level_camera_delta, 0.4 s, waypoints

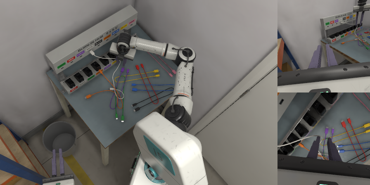R 41 1348 764, -2 100 10, 96 4 -27, 26. L -241 1288 241, -18 17 97, 98 3 18, 16. Base. Camera 2254, 10 91 40, 99 -10 0

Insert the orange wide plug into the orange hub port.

R492458451499455499497 L500500500 B500500500
